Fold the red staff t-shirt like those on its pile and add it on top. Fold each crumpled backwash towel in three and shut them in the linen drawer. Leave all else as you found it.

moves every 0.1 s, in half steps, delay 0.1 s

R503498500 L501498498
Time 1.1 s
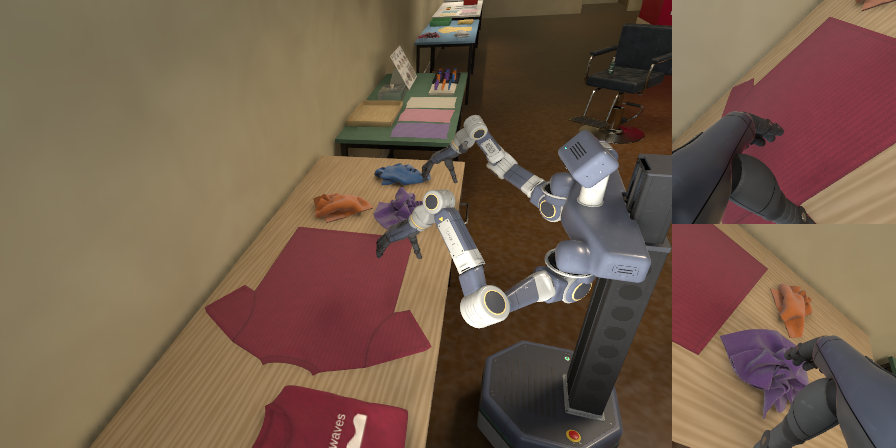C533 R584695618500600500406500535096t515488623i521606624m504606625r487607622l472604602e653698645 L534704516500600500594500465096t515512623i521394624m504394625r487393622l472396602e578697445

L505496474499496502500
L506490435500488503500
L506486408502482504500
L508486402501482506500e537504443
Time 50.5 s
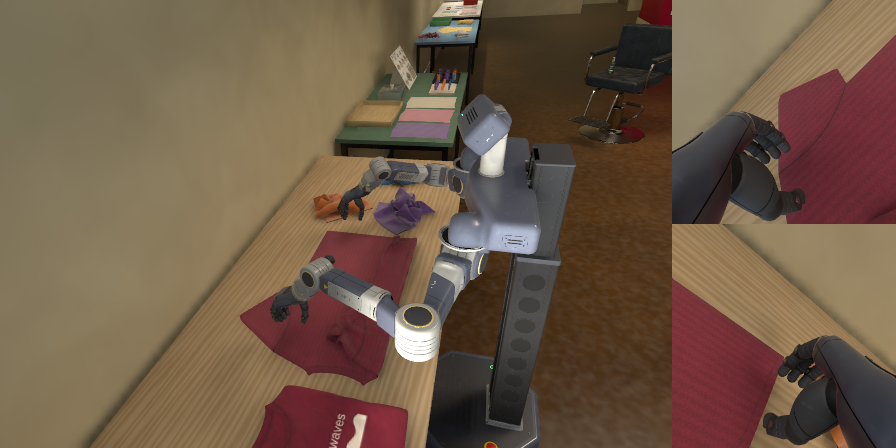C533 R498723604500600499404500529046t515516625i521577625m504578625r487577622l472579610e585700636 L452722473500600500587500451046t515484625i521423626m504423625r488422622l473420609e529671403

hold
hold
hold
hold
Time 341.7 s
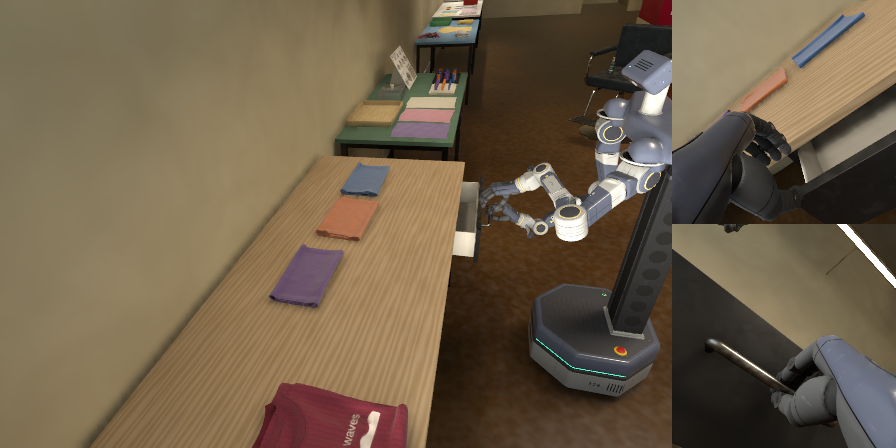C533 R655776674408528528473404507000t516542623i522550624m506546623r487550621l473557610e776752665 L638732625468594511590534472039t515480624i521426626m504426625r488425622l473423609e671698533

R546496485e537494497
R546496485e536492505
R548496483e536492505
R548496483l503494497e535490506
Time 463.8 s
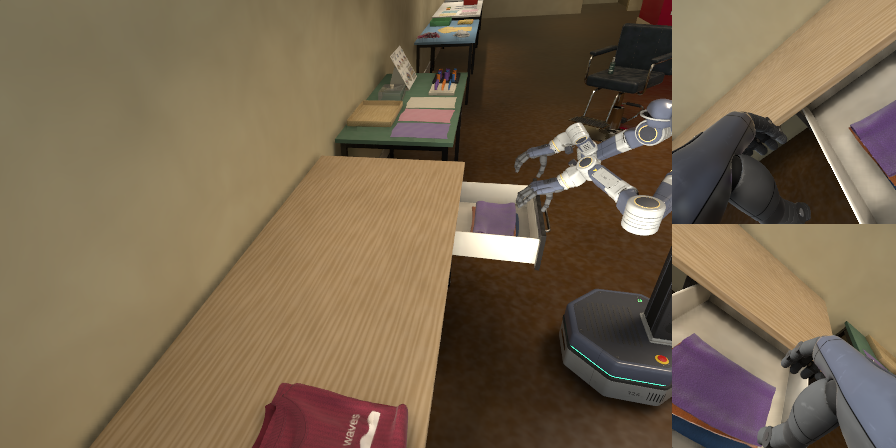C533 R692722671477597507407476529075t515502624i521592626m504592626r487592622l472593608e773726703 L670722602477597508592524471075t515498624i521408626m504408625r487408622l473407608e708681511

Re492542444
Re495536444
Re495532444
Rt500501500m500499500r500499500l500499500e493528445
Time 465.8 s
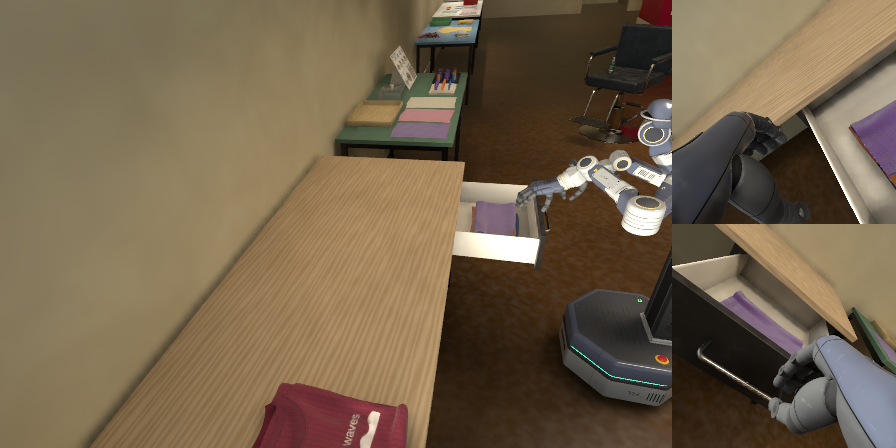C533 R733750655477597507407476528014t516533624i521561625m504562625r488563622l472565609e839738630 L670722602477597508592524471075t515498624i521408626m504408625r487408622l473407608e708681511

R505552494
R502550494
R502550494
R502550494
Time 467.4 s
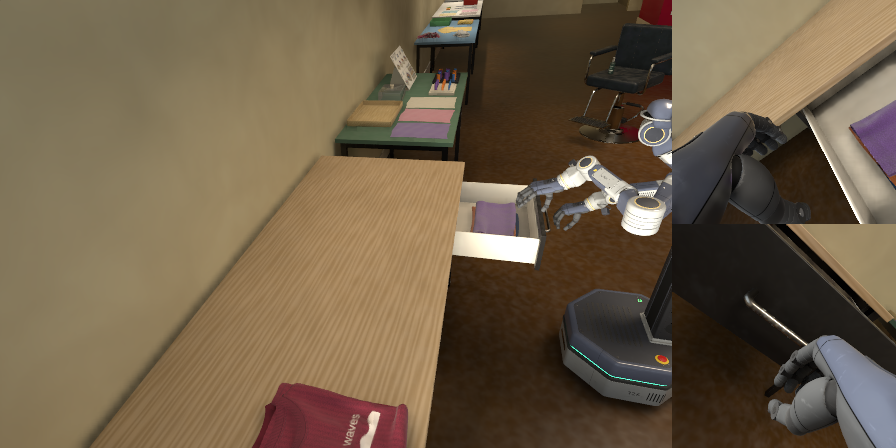C533 R731784651477597507407476529016t515532624i521562625m504562625r488563622l472565609e844734627 L670722602477597508592524471075t515498624i521408626m504408625r487408622l473407608e708681511

R495500504
R486500505
R484500505
R485498506
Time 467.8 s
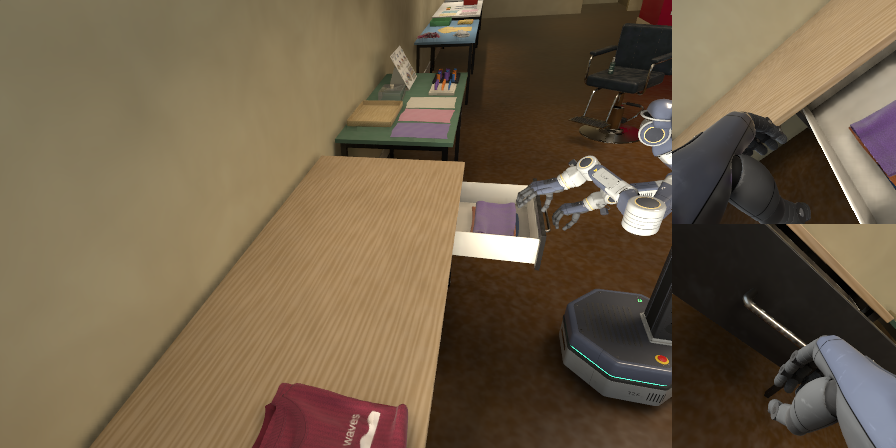C533 R730784651477597507407476528016t515532624i521562625m504562625r488563622l472565609e843735627 L670722602477597508592524471075t515498624i521408626m504408625r487408622l473407608e708681511

R485500506
R484500505
R484498505
R481500506
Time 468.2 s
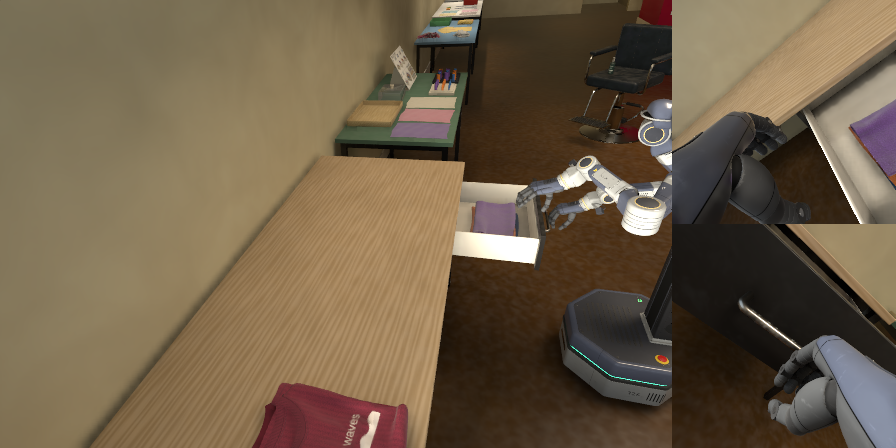C533 R726784653477597507407476529015t515532624i521562625m504561625r488563622l472565609e839738629 L670722602477597508592524471075t515498624i521408626m504408625r487408622l473407608e708681511

R471500509
R460500513m500503501
R456500515
R456500515
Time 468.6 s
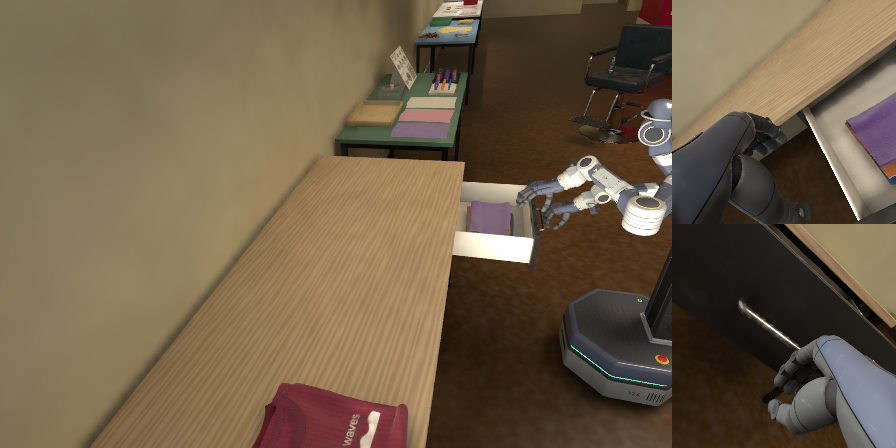C533 R720784654476597507407475529015t515532624i521562625m504560625r488563622l472565609e833742632 L670722602477597508592524471075t515498624i521408626m504408625r487408622l473407608e708681511

R458500513
R458500513m500503500
R456498515
R456498515
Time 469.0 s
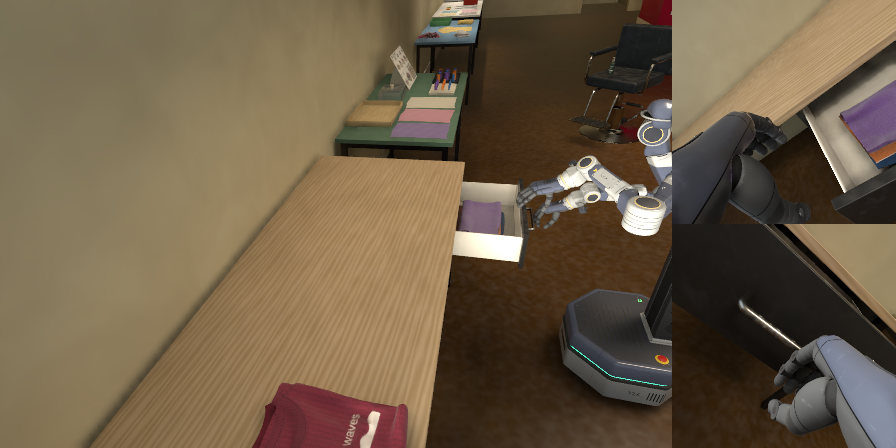C533 R710784657477597507407475529015t515532624i521562625m504562625r488563622l472565609e824748638 L670722602477597508592524471075t515498624i521408626m504408625r487408622l473407608e708681511

R456498515m500503501
R458498513
R458498513
R456498515
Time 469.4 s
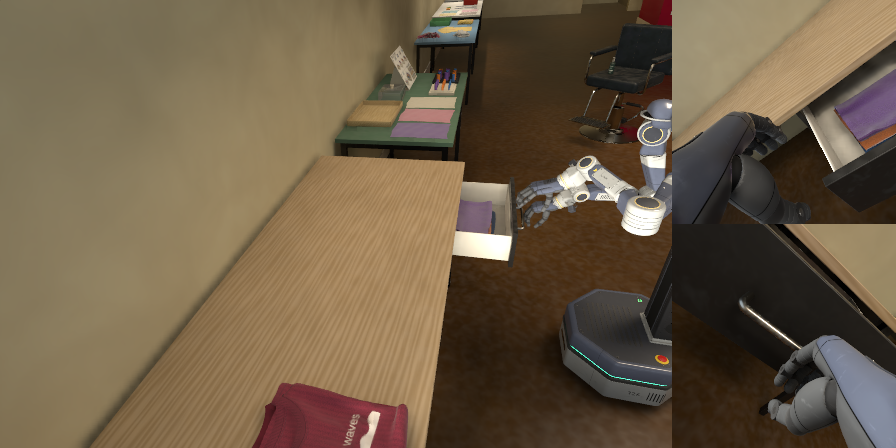C533 R701784660477597507407476529016t515532624i521562625m504562625r488563622l472565609e815751646 L670722602477597508592524471075t515498624i521408626m504408625r487408622l473407608e708681511

R456500515
R456500515
R458498513
R458498513
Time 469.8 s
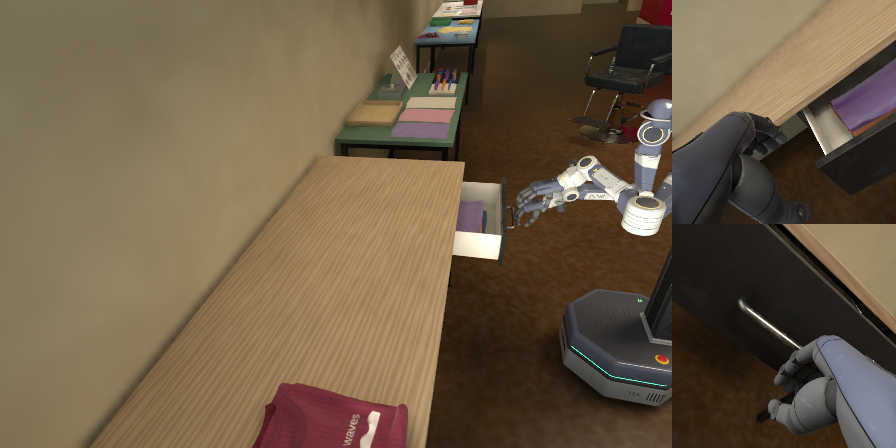C533 R691784663477597507407476529016t515532624i521562625m504562625r488563622l472565609e805753654 L670722602477597508592524471075t515498624i521408626m504408625r487408622l473407608e708681511

R458500513
R458500513
R458498513
R456498515
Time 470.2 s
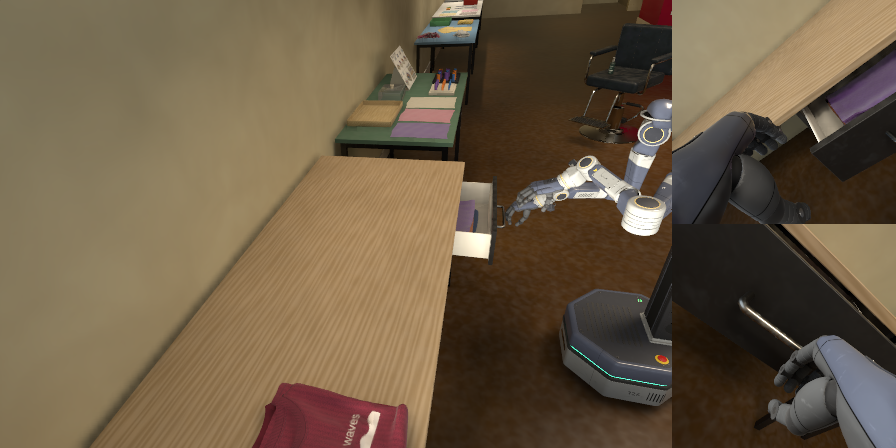C533 R682784666477597507407476529016t515532624i521562625m504562625r488563622l472565609e796752661 L670722602477597508592524471075t515498624i521408626m504408625r487408622l473407608e708681511

R456498515
R458500513e455486531
R459500515e455484531
R459498515
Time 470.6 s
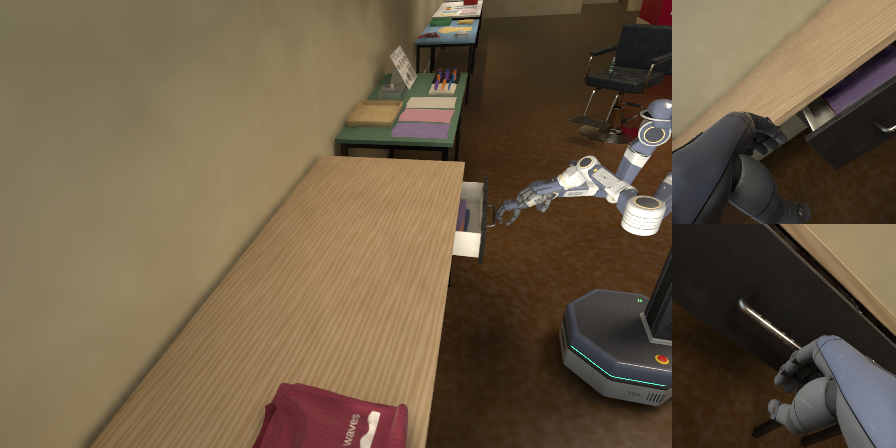C533 R672784669477597507407476529016t515532624i521562625m504562625r488563622l472565609e786750668 L670722602477597508592524471075t515498624i521408626m504408625r487408622l473407608e708681511

R458498513
R458500513
R466500512
R476498509
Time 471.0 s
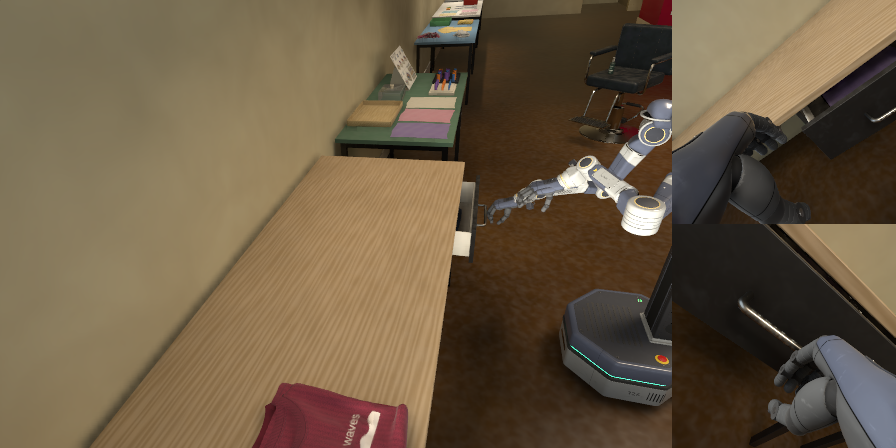C533 R662784672477597507407476529016t515532624i521562625m504562625r488563622l472565609e777746672 L670722602477597508592524471075t515498624i521408626m504408625r487408622l473407608e708681511

R480498507m500501500
R480498507
R480498507
R482498507
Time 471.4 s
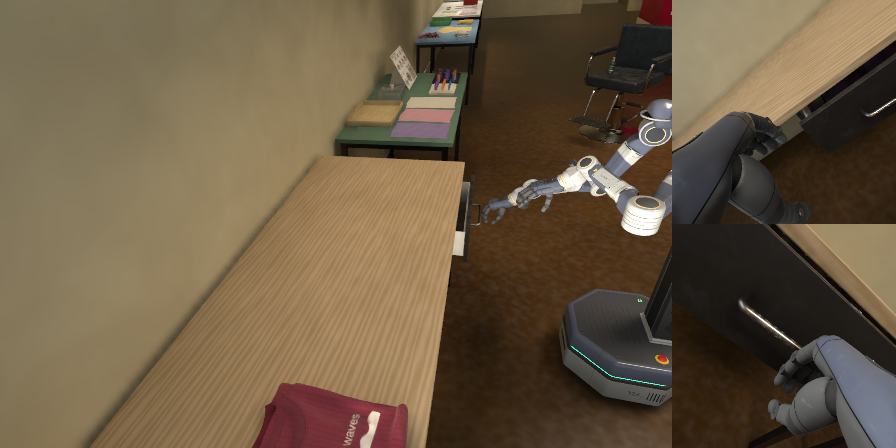C533 R657784674477597507407476528016t515532624i521562625m504562625r488563622l472565609e772744674 L670722602477597508592524471075t515498624i521408626m504408625r487408622l473407608e708681511

R489500504
Rm499502500
hold
hold
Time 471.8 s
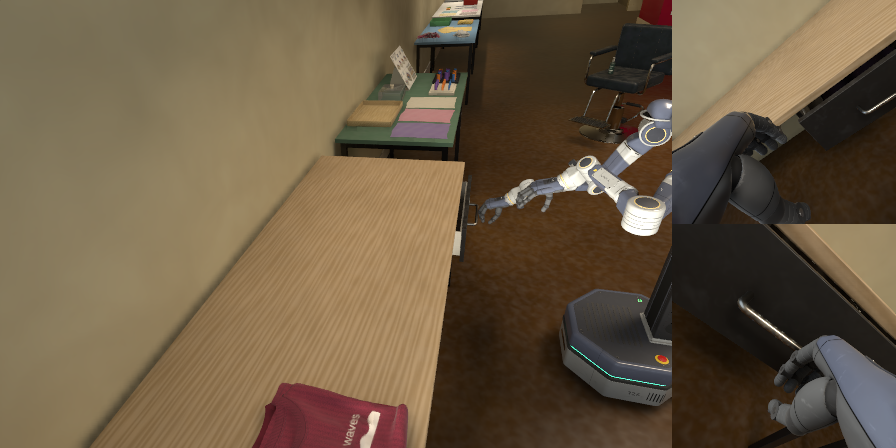C533 R654784675476597507407475528016t515532624i521562625m504562625r488563622l472565609e769742674 L670722602477597508592524471075t515498624i521408626m504408625r487408622l473407608e708681511

R492498504
R482498507
R478500509m500502501
R480500507
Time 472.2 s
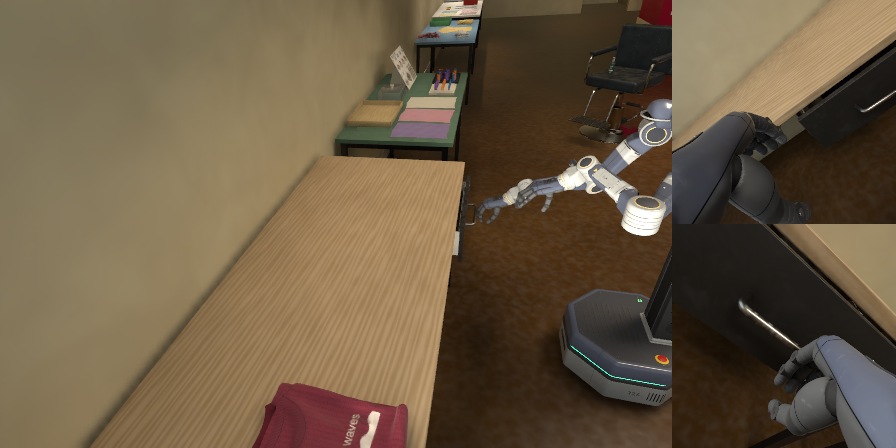C533 R652784675476597507407475529016t515532624i521562625m503562625r488563622l472565609e767741674 L670722602477597508592524471075t515498624i521408626m504408625r487408622l473407608e708681511

R480500507
R481500508
R485500506
R490500503m500501500
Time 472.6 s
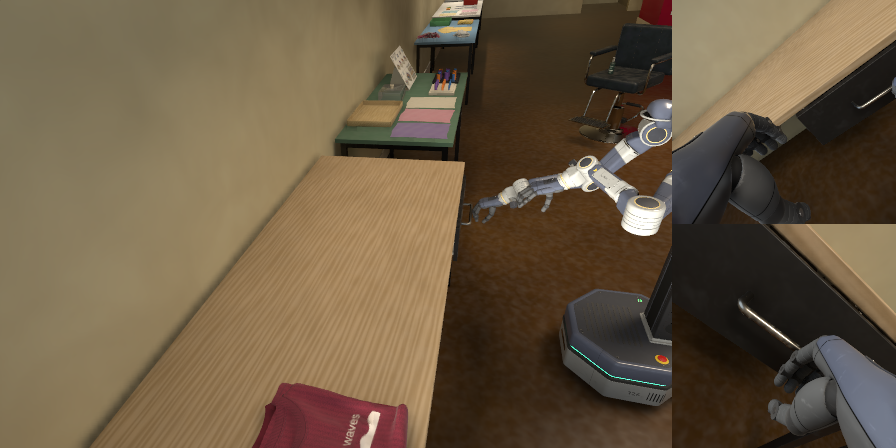C533 R647784677476597507407475528016t515532624i521562625m504562625r488563622l472565609e763738675 L670722602477597508592524471075t515498624i521408626m504408625r487408622l473407608e708681511

R493500502
R495500504
R493500502m501501500
R492500504
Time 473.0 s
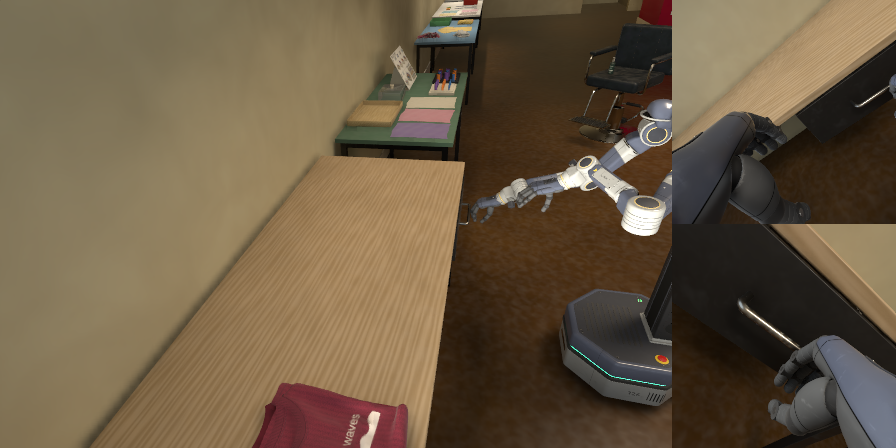C533 R645784677476597507407475529016t515532624i521562625m504562625r488563622l472565609e761737675 L670722602477597508592524471075t515498624i521408626m504408625r487408622l473407608e708681511

R492500504
R494500501
R497500500
Rm500503501
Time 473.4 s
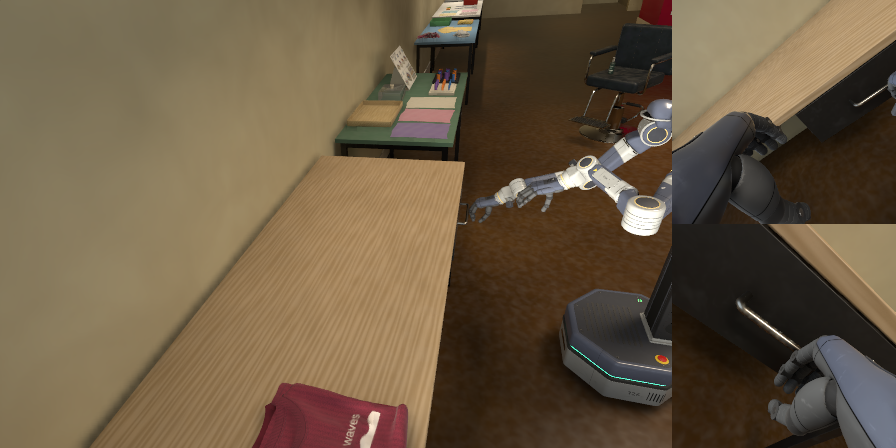C533 R644784678476597507408475529015t515532624i521562625m504561625r488563622l472565609e759736675 L670722602477597508592524471075t515498624i521408626m504408625r487408622l473407608e708681511

hold
hold
R519498494m499504501
R541494488
R552492487m499500500
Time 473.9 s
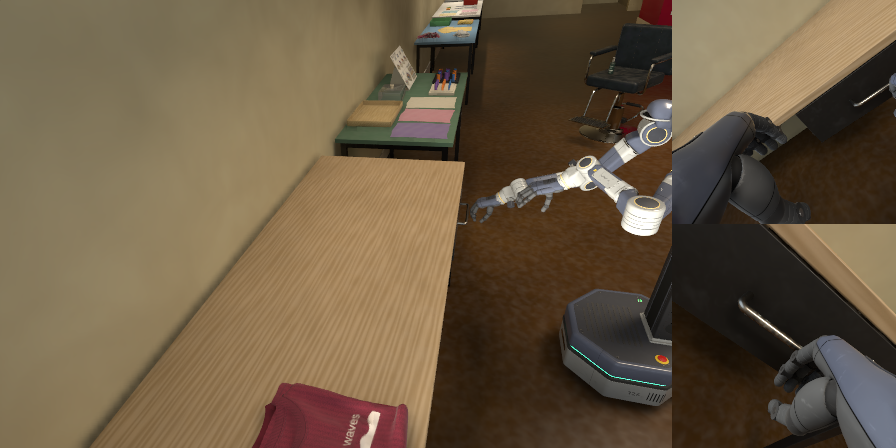C533 R646784677476597507407475529017t515532624i521562625m504564626r488563622l472565609e760737675 L669722602477597508592524471075t515498624i521408626m504408625r487408622l473407608e708681511

R550490487m500498499
R530494493
R511498498
hold
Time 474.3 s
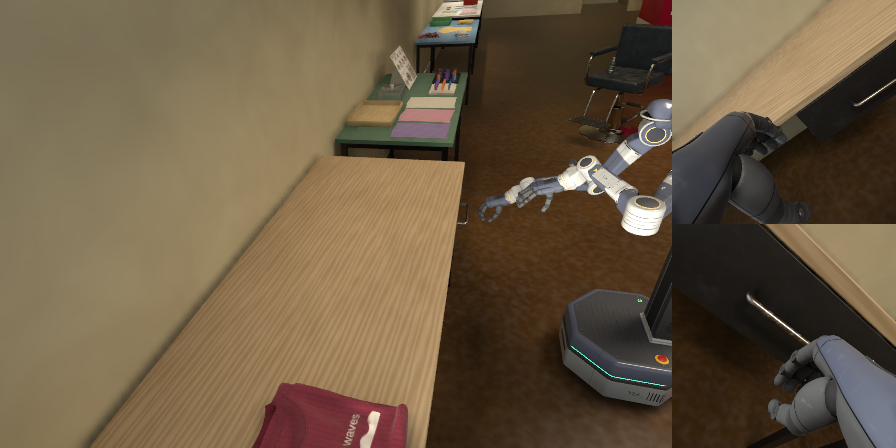C533 R654782675476597507407475529016t515532624i521562625m504562625r488563622l472565609e769742674 L670722602477597508592524471075t515498624i521408626m504408625r487408622l473407608e708681511

hold
R518484499t500495500i500505500m500505500r500505500l500505500
R534468498t500486500i500513500m500513500r500513500l500512500
R540462497t500479500i500521500m500517500r500521500l500519500e528512503
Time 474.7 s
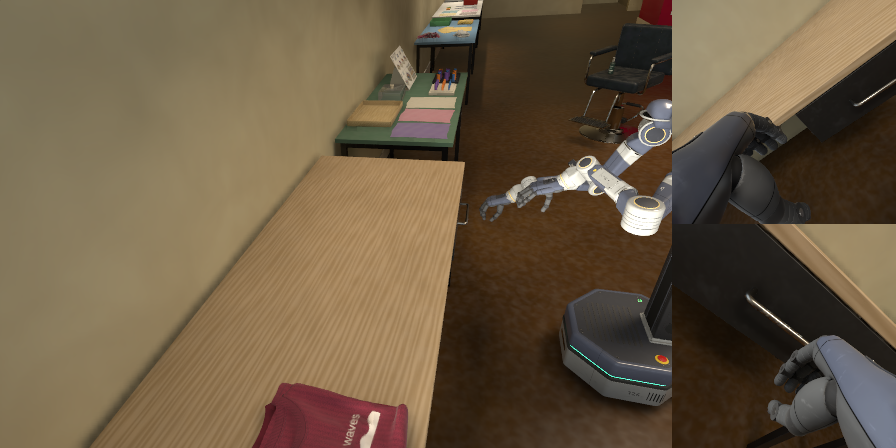C533 R657780675477597507407476529020t515529624i521565625m504565625r487565622l472567609e771743674 L669722602477597508592524471075t515498624i521408626m504408625r487408622l473407608e708681511

R540462497t500474500i500525500m500521501r500525500l500521499e525510503
R538464496t500480500i500519500m500520500r500519500l501516498
R537464497
R537464497
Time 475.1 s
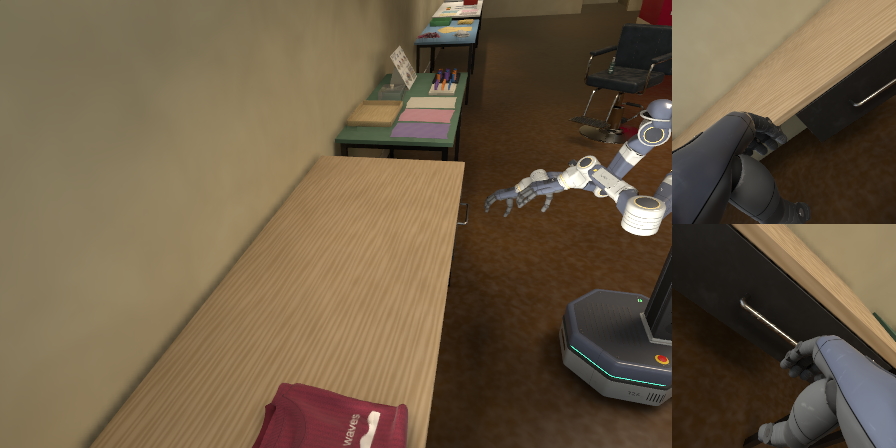C533 R665772674476597507407475529073t515503624i521591625m504589626r487592622l473590608e777746674 L670722602477597508592524471075t515498624i521408626m504408625r487408622l473407608e708681511

R540464497t500499500l500501500
R540462497
R537462497
R531460498l500502500
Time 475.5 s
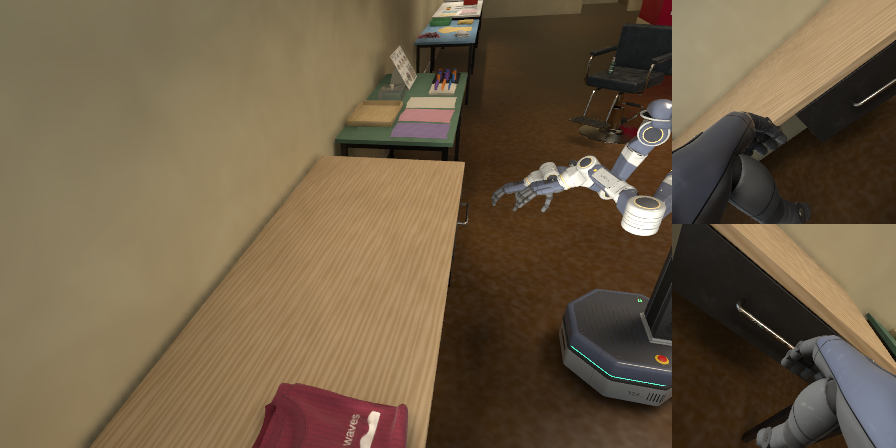C533 R673764674476597507407475529078t515500624i521593625m504593625r487594622l473592608e783748672 L670722602477597508592524471075t515498624i521408626m504408625r487408622l473407608e708681511

R527456500
R526454502l500502499
R526454502
R524454501
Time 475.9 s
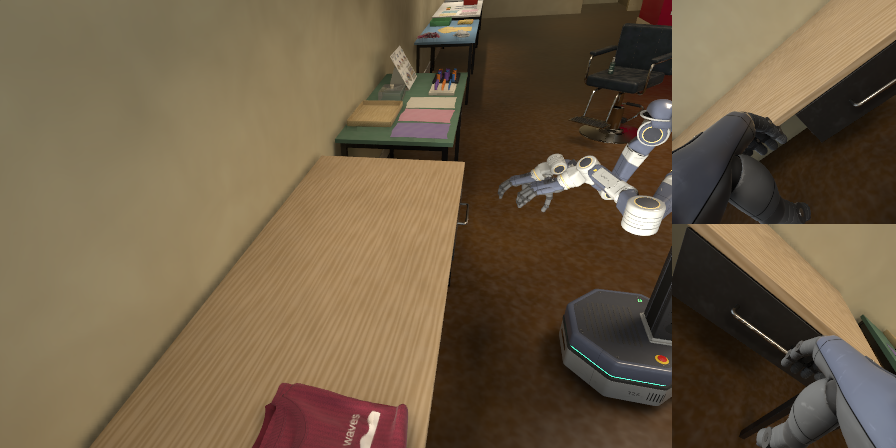C533 R679754674476597507407475529078t515500624i521593625m504593625r487594622l473592608e784749671 L670722602477597508592524471075t515498624i521408626m504408625r487408622l473407608e708681511

R524454501l499503499
R524454501
R524454501
R524454501
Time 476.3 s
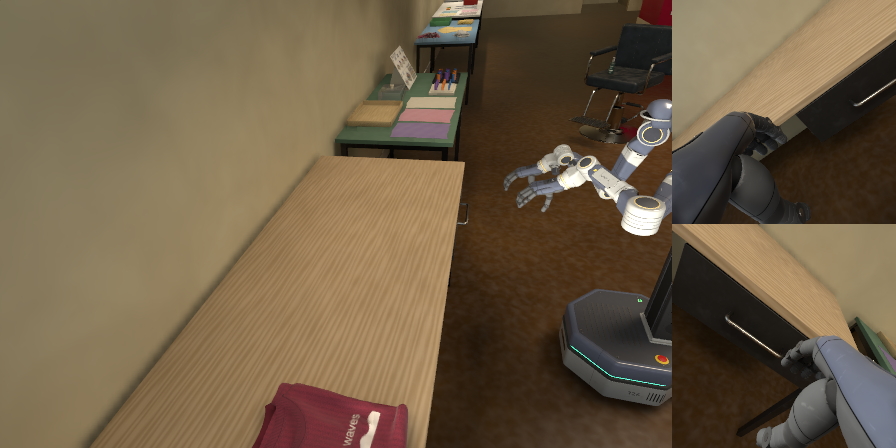C533 R684744674476597507407475529078t515500624i521593625m504593625r487594622l473594607e783748672 L670722602477597508592524471075t515498624i521408626m504408625r487408622l473407608e708681511

R526454502
R526454502e484488521
R524458501
R516474499
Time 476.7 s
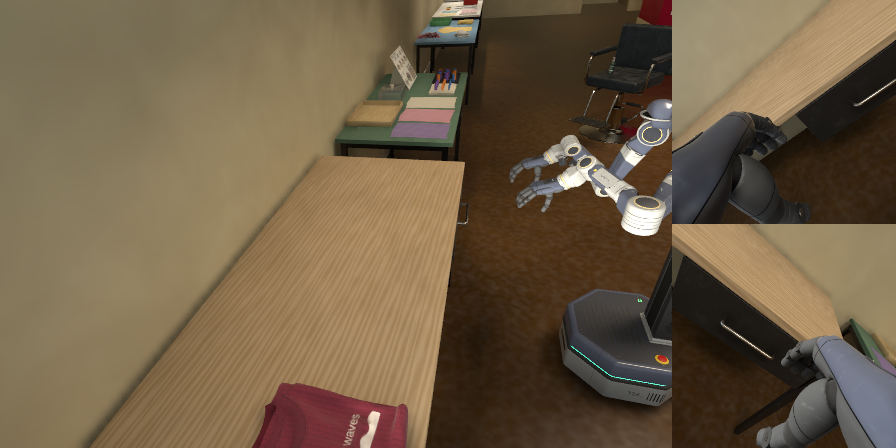C533 R690734674476597507407475529078t515500624i521593625m504593625r487594622l472595607e781746675 L670722602477597508592524471075t515498624i521408626m504408625r487408622l473407608e708681511

R506490499
hold
hold
hold
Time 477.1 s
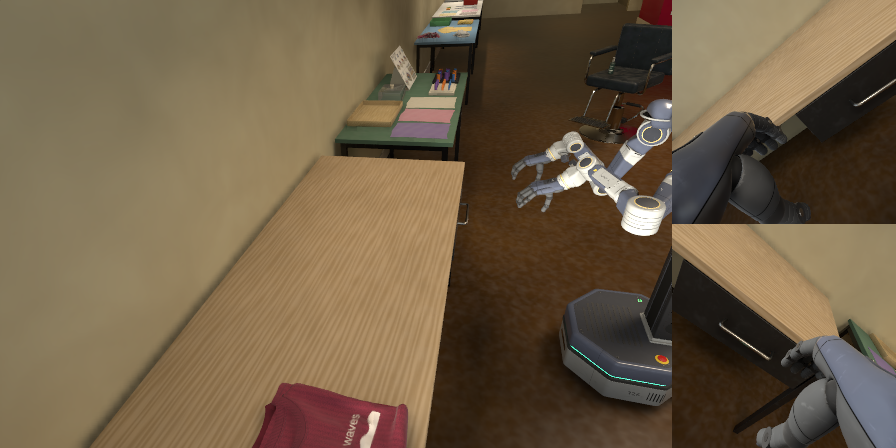C533 R691732674477597507407476529078t515500624i521593625m504593625r487594622l472595607e779745677 L670722602477597508592524471075t515498624i521408626m504408625r487408622l473407608e708681511

hold
hold
hold
hold
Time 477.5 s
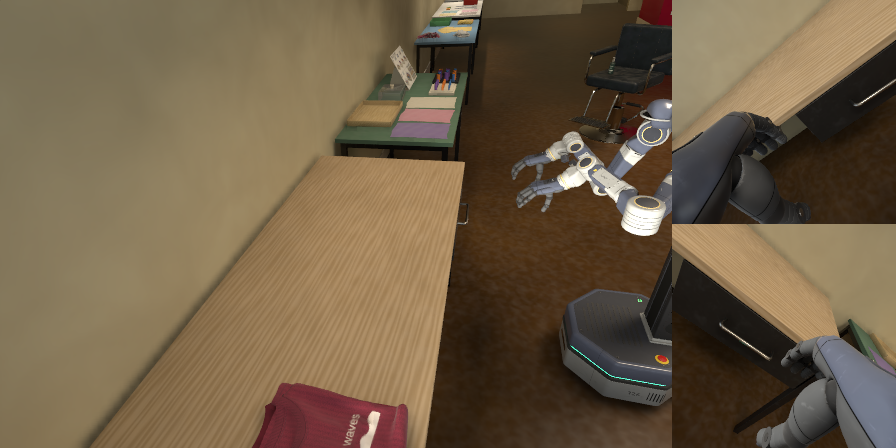C533 R691732674477597507407476529078t515500624i521593625m504593625r487594622l472595607e779745677 L670722602477597508592524471075t515498624i521408626m504408625r487408622l473407608e708681511

hold
hold
hold
hold
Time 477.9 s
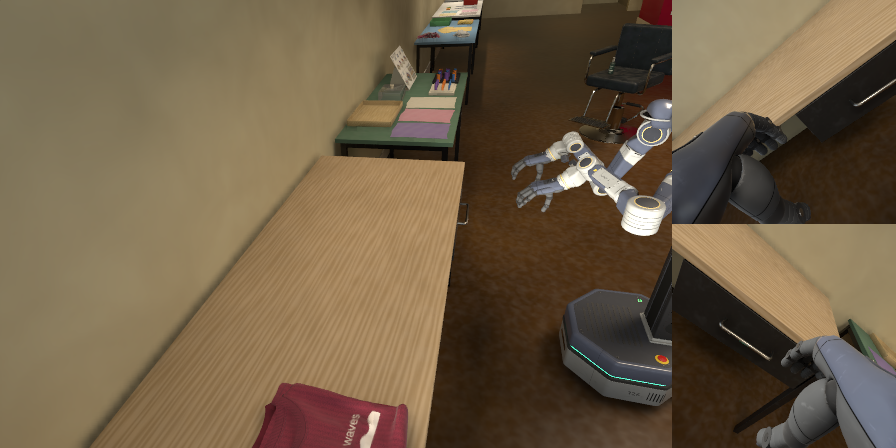C533 R691732674477597507407476529078t515500624i521593625m504593625r487594622l472595607e779745677 L670722602477597508592524471075t515498624i521408626m504408625r487408622l473407608e708681511

done
